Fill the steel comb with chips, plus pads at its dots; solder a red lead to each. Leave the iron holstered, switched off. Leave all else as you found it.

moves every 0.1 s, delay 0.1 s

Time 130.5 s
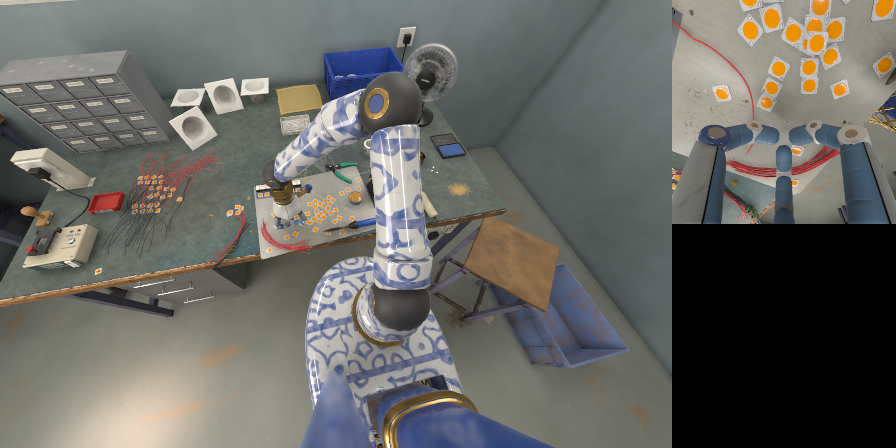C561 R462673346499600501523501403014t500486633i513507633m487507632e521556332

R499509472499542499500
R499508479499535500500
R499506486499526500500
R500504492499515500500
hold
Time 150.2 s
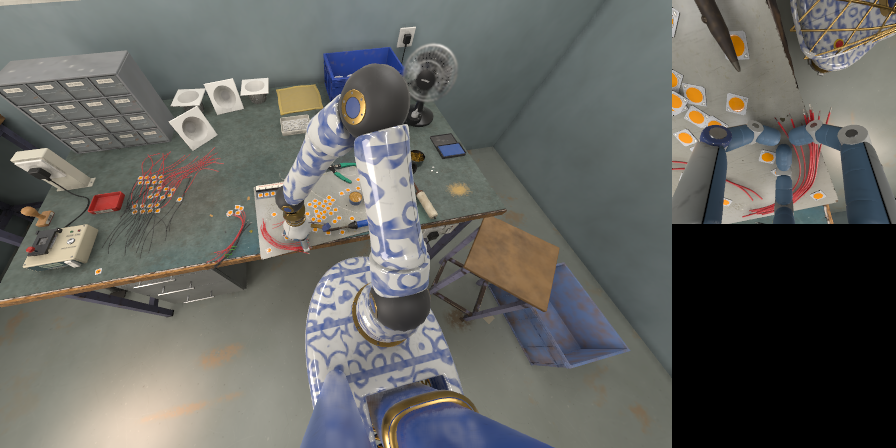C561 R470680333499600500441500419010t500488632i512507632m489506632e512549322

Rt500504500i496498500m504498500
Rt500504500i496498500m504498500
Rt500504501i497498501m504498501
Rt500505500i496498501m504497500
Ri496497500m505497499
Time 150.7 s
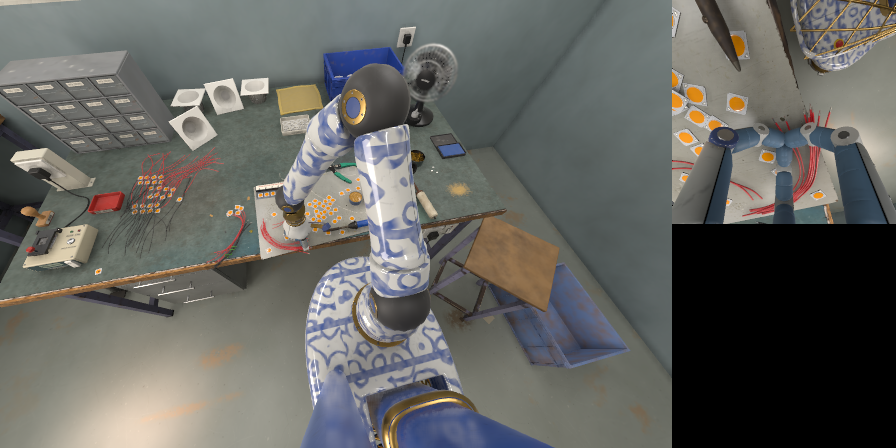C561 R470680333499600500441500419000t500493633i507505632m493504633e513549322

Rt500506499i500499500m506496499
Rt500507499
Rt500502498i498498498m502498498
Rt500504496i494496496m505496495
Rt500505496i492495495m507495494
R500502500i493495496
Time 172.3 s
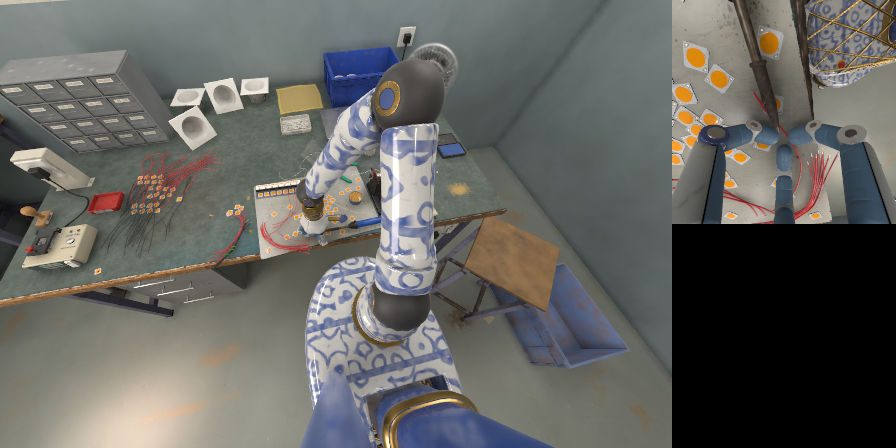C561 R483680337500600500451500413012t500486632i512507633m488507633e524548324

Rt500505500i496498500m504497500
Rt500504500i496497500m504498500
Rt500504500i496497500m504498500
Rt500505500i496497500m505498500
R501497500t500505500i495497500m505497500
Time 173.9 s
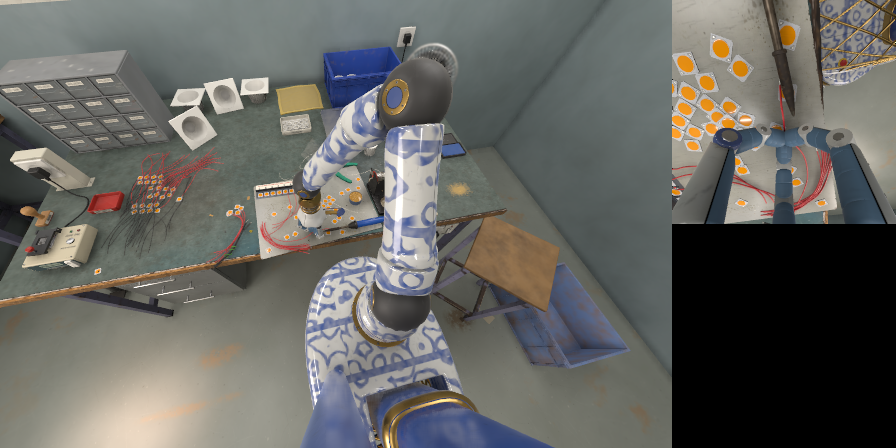C561 R481676340500600500451500413000t500495635i505504636m494503636e526548324

R494480516500490500500
R493470514500481500500
R491469513501472500500
R488473513500465500500
R485477514500461500500e513510511
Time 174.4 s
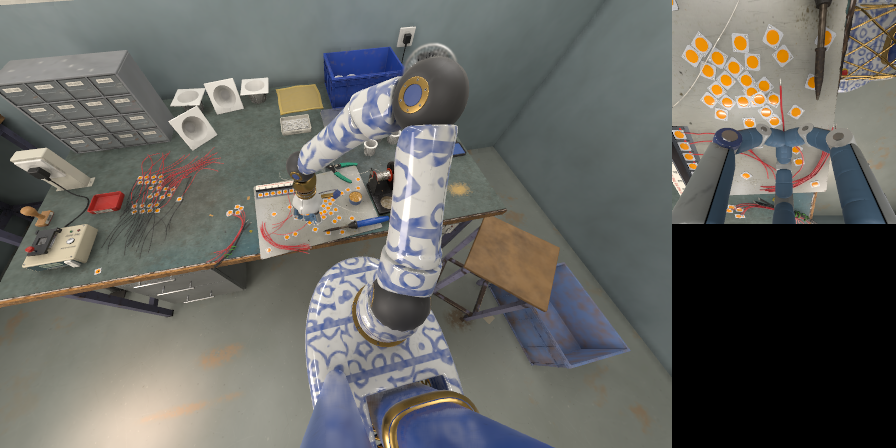C561 R478665347500600500473500404000t500495635i505504635m494503636e532547323

R483481515500460500500
R481487516500461500500
R479493517500461500500
R476499518500461501500
R472503520501463501500
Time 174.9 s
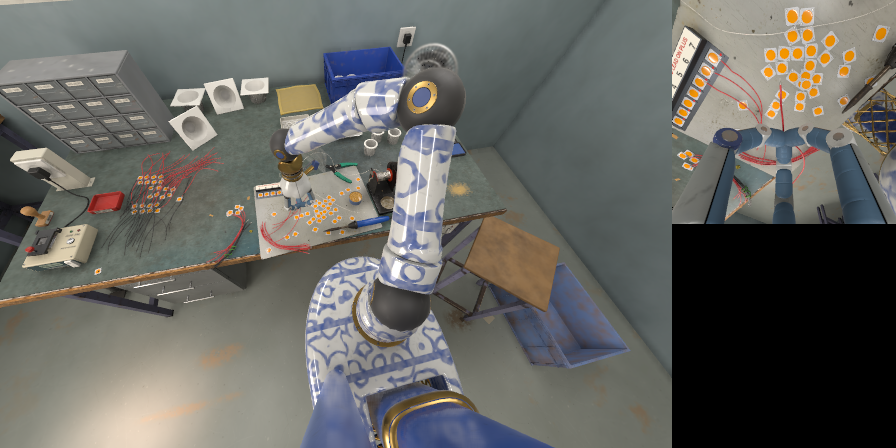C561 R469657355501600499542499409000t500495635i505504635m494503636e535555331

R470507519501470500500
R469511517501479500500
R470518512501489500500
R472524507
R478530505
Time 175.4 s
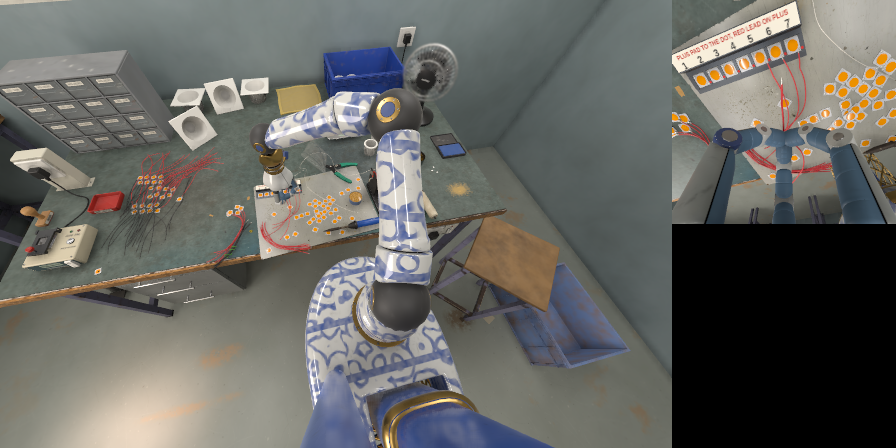C561 R454662364501600499578499438000t500494635i505504635m494503636e525568341

R486533506500501501500
R494530506
R499523505
R500512503
hold
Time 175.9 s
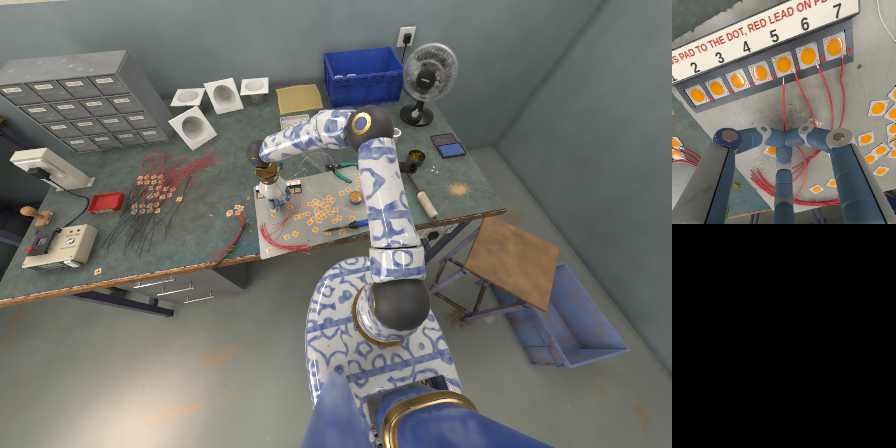C561 R447676367501600499578499438000t500494635i505504635m494503636e516578345

hold
hold
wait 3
R496501499
R492502499
R494503499
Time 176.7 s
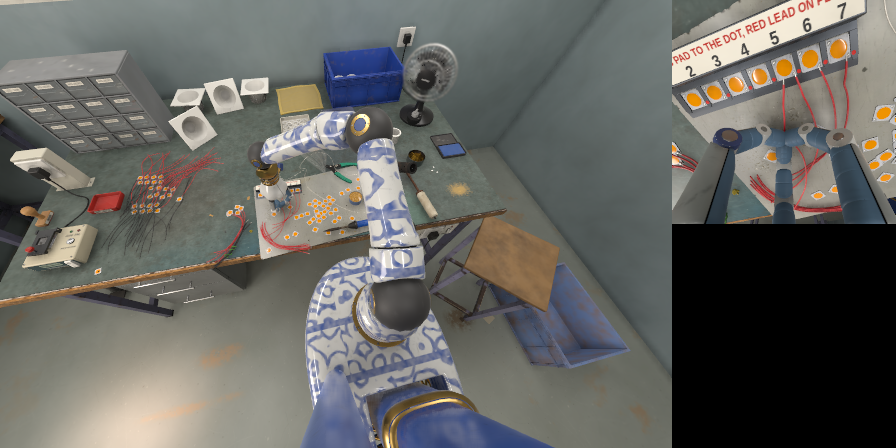C561 R447678367500600500578500438000t500494635i505504635m494503636e516579345

R498504499
R500504500
hold
R500501500
hold
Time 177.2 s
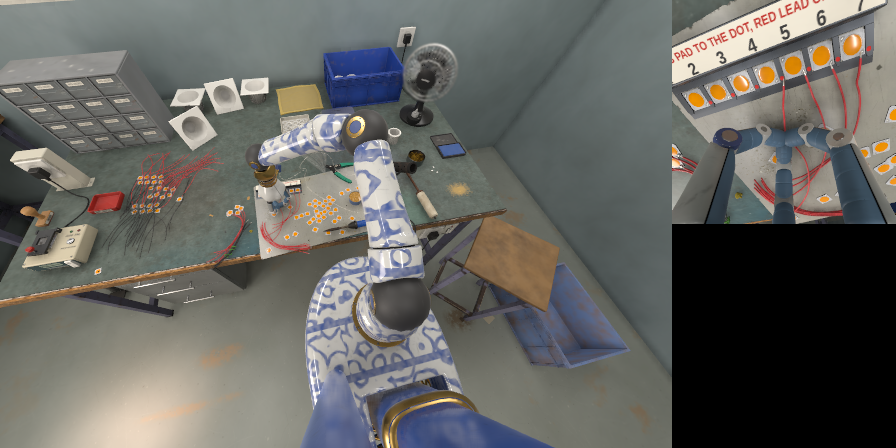C561 R445679367500600500578500438000t500494635i505504635m494503636e514580346

hold
Rt500506496i493495494m508496494
Rt500500497i499498496m502499496
Rt500493498i505502497m495503497
Rt500491499i507503498m493504497
Rt500493499i506503499
hold
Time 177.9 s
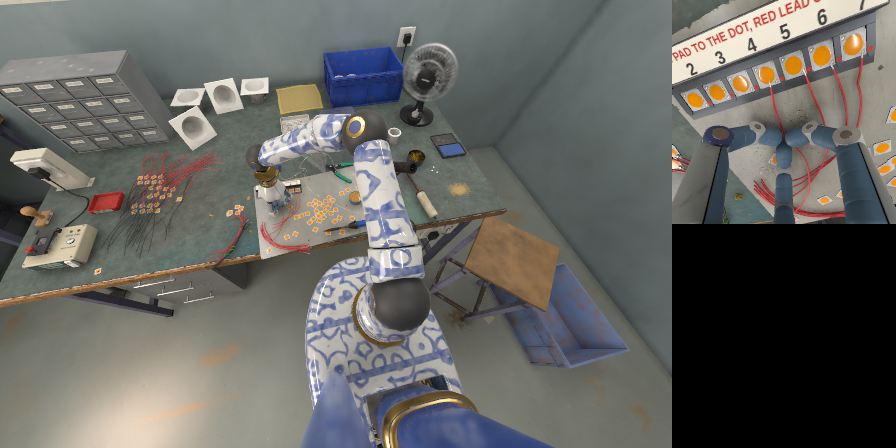C561 R445680367500600500578500438009t500487633i510506633m489506632e514580346

Rt500499500
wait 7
R500496500
R499493502500500501500
R496494510499504504500e506505503
R492497519498509507500e507511506
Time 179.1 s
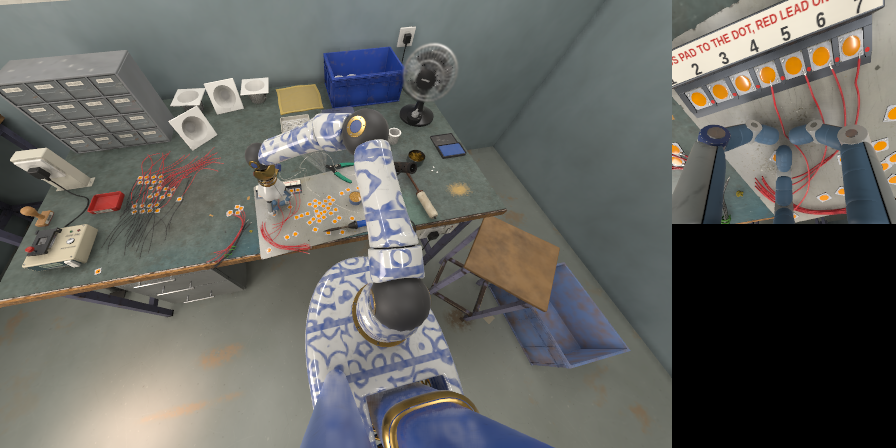C561 R445678367500600500578500438014t500485633i513507633m487508632e515580345

R490500524497512509500
R490501524498512509500
R494503515499507506500
R498503505
R500503501
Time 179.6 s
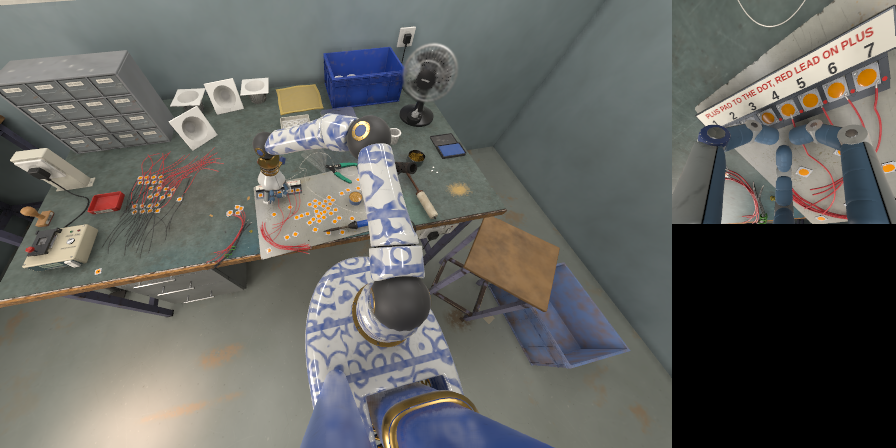C561 R441678377487599497567507426014t500485633i513507633m487508632e517586348

R501504500
R503503500
R505501500
hold
R502500500
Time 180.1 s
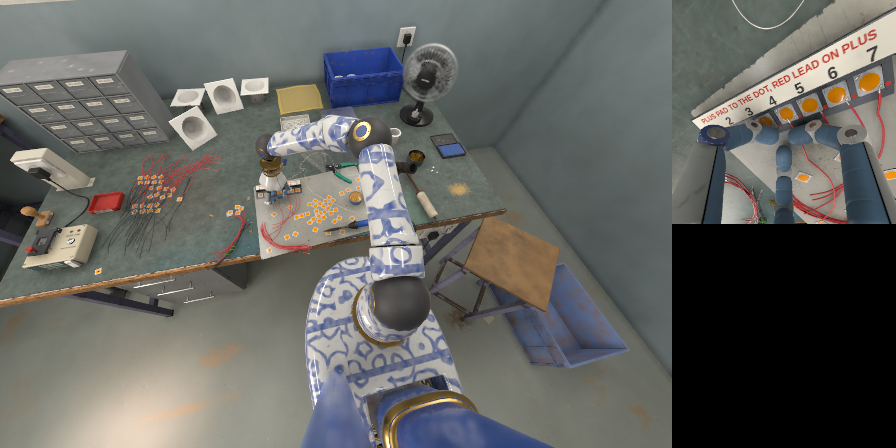C561 R441680377486599497567507426014t500485633i512507632m487508632e518586349

R501498500i501501501
R501495500500501499500
R505496498501501492500
R508497496503500486500
R506498497502499489500
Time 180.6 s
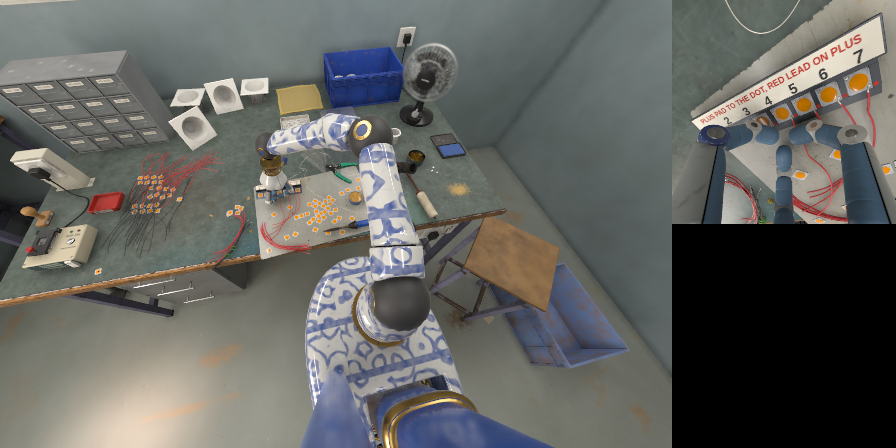C561 R443678377490600498566505425014t500485633i513507633m487508632e517585348

hold
R501500500500500499500
hold
hold
hold
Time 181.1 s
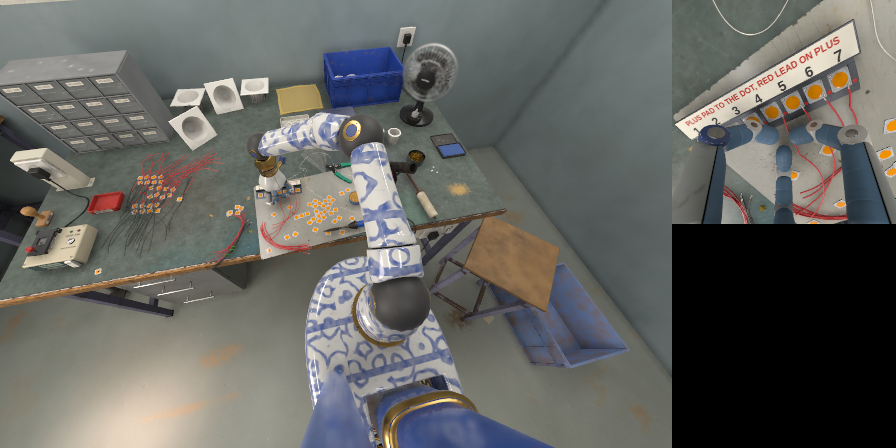C561 R445678377500600500567500426014t500485633i513507633m487508632e513583346

hold
R500495500
R501490498
R504485490
R509484478500501500500
R515488463500507500500e518473490
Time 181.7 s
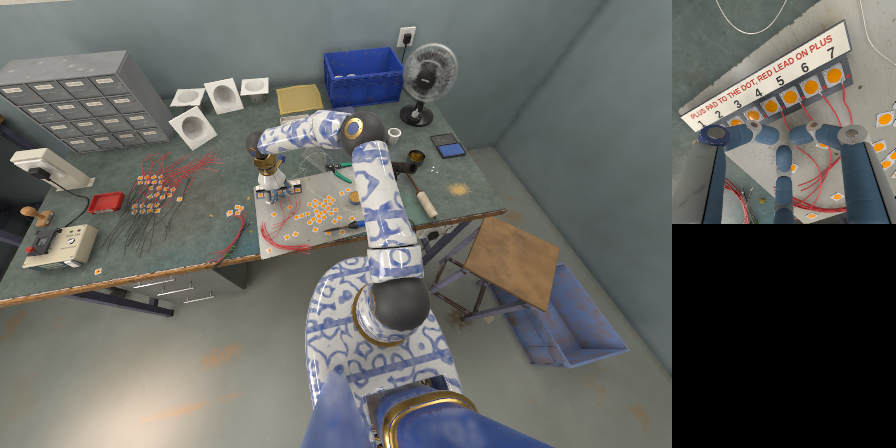C561 R445675375500600500567500426014t500485633i513507633m487508632e514580346

R520495450500514500500e518469487
R521500446499525500500
R520502448499534500500
R518503455499539500500
R515503462499541500500
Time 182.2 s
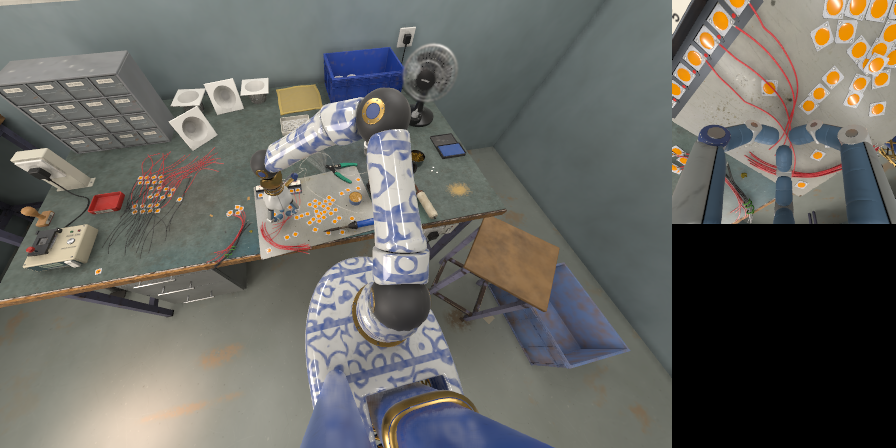C561 R454672352500600501539501408014t500485633i513507633m487508632e520564338

R513504469498541500500
R511505473498541500500
R509506477499541500500
R508507480499540499500
R506507485499534499500
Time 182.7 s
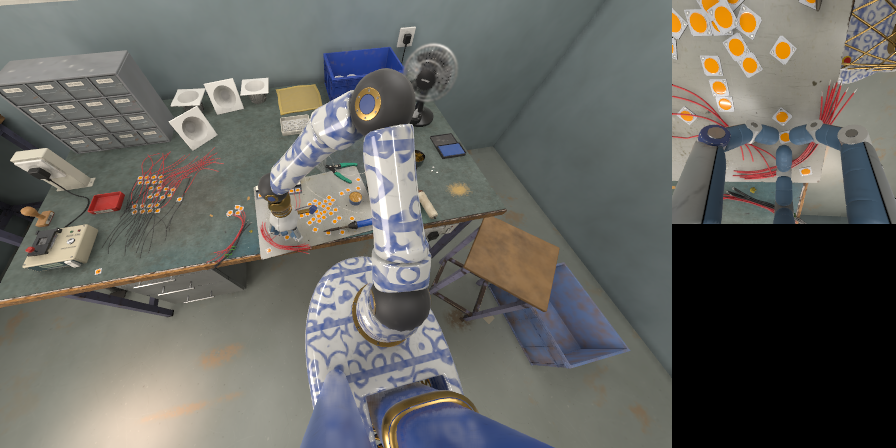C561 R461675335499600501467500405014t500485633i513508633m487508632e516553327

R504505489500525500500
R502503494500514500500
hold
hold
hold
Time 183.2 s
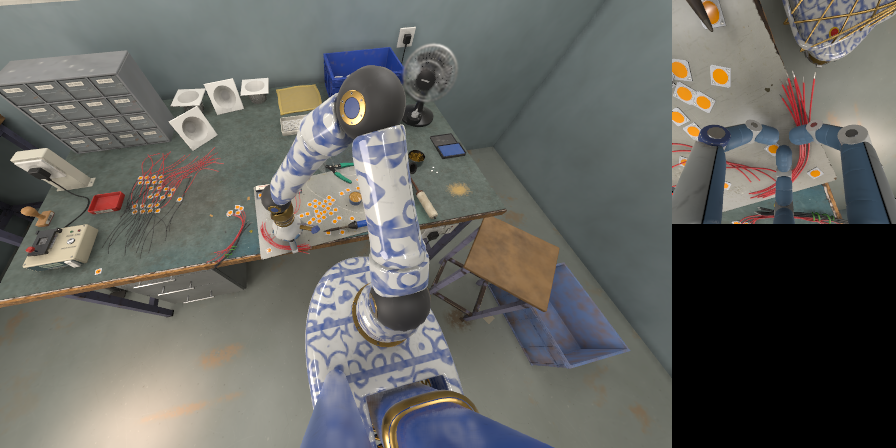C561 R463677331500600500434500425014t500485633i513508633m487508632e511550323

hold
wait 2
R504500500501492501500
R508500500502483501500
R513500500504474502500
R515501501504469503500e516497500
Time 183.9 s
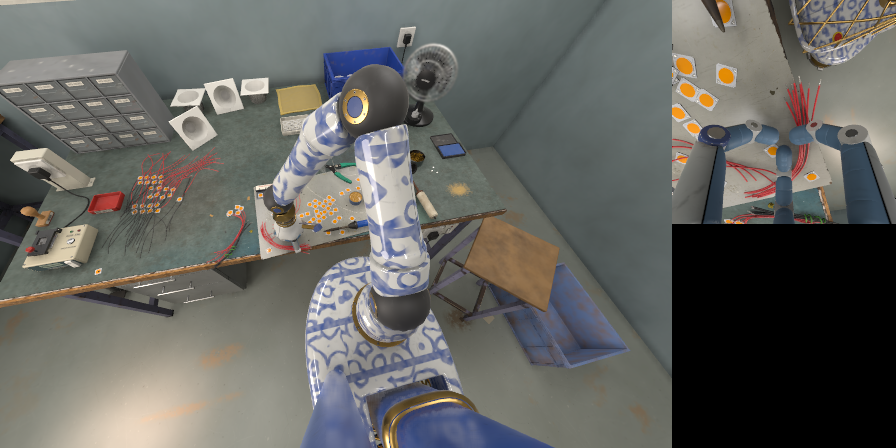C561 R464677331499600502443501418014t500485633i513507633m487508632e513549323

R513503501504471503500e515499502
R509504501503477502500e510500502
R504505500501487501500
R502504500
R501503500
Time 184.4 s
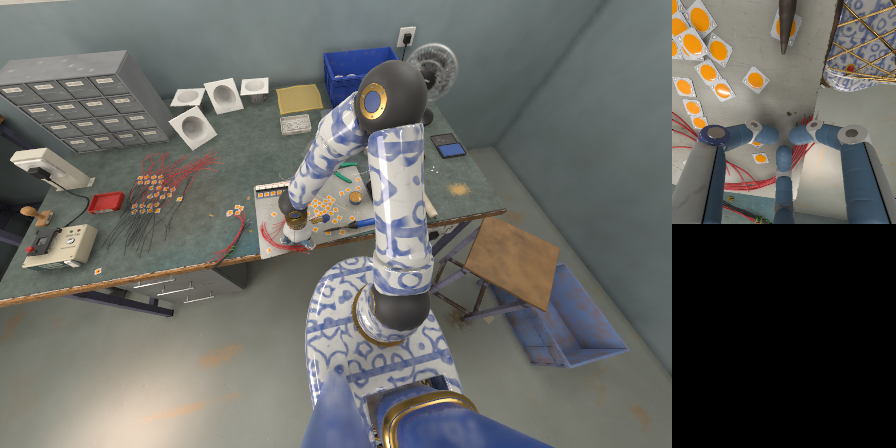C561 R469678331494600506482504402014t500485633i513507633m487508632e518549323

hold
hold
hold
R501500503
R503500505
R505500506
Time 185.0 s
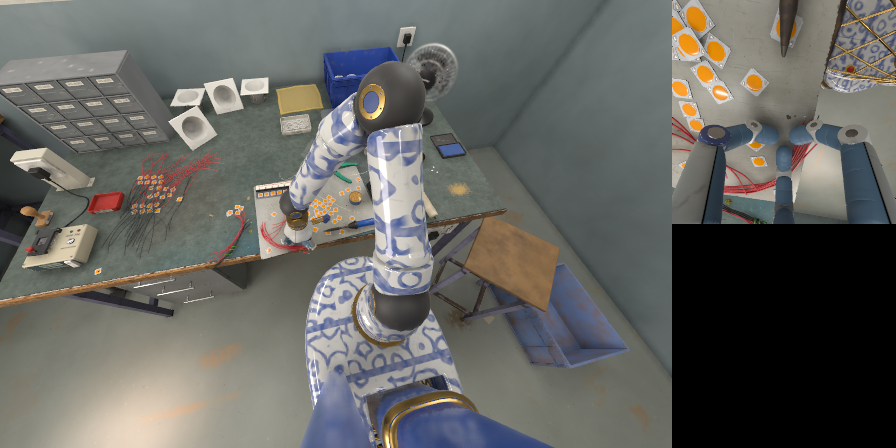C561 R470679331494600505483504401014t500485633i513507633m487508632e518549324

R505499506
R504500506
R504500505
R503500504
R501499502
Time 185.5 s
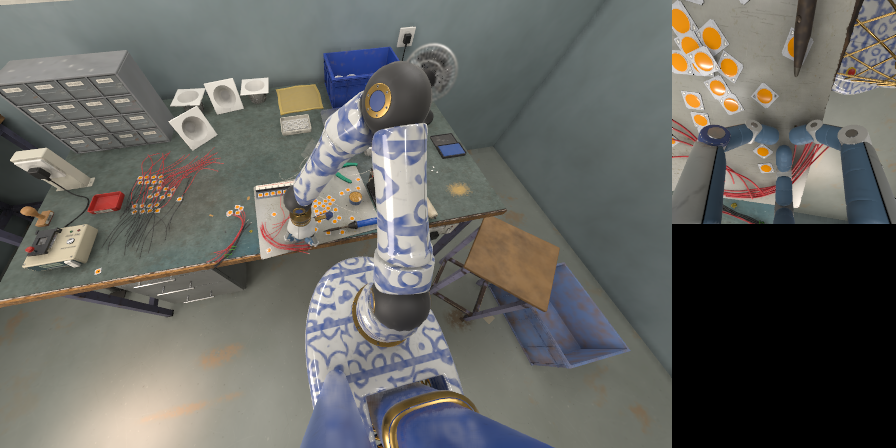C561 R472679334494600505483504401014t500485633i513508633m487508632e521549325

R500497500
R499495499500502500500
R495496496499514499500
R490498493497527497500
R487499492495535496500
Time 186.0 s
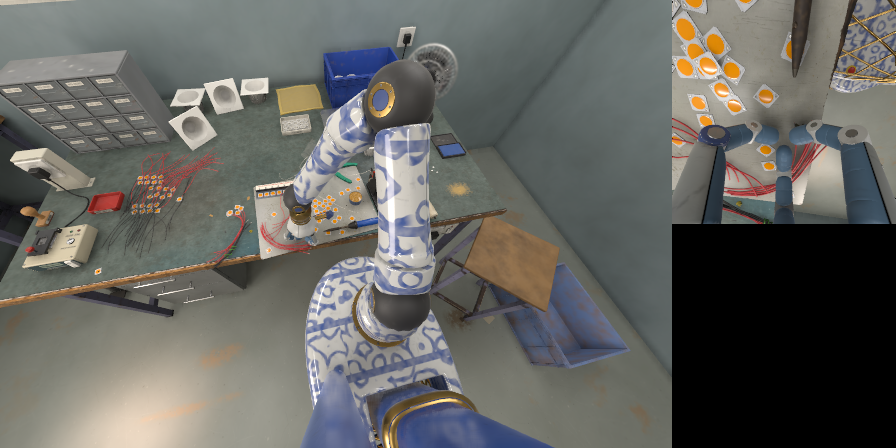C561 R472678334494600505476504403014t500485633i513508633m487508632e520549324

R488500492495534497500
R492500495497522498500
hold
hold
hold
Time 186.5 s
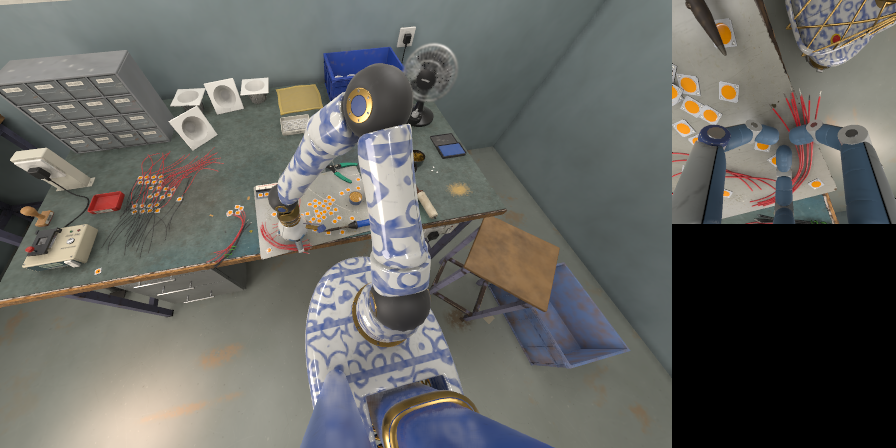C561 R467678331500600500437500423014t500485633i513508633m487508632e514549323

hold
hold
hold
R505501502500497500500
R510502503500495500500
R509503503
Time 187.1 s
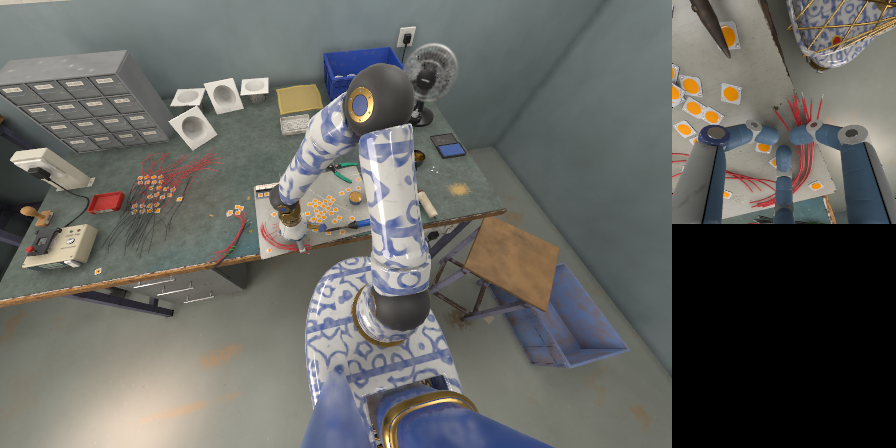C561 R468678332500600500439500421014t500485633i513508633m487508632e514549323

R504503501
R501505500
R500505500
R500503500
hold
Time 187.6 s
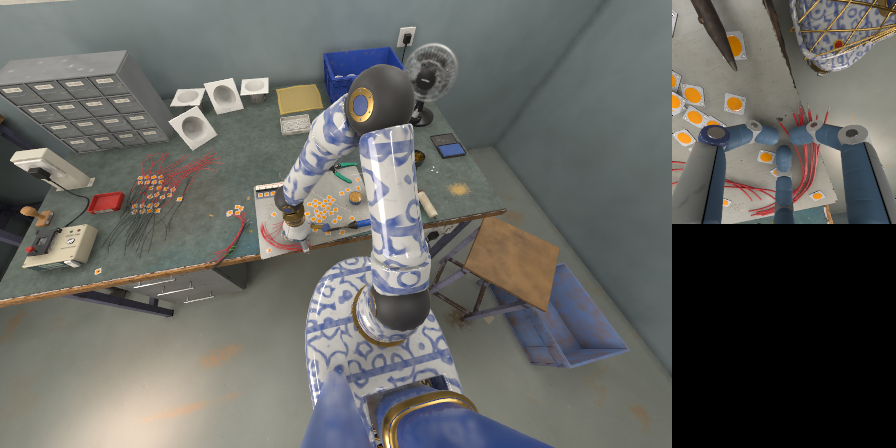C561 R470680332500600500440500420014t500485632i513508632m487507632e515550324

hold
Rt500505500i496498500m504498500
hold
Ri496498500
Rt500504501i496498501m504498501
Rt500504501i497498501m504498501
Rt500504501i497498501m504498501
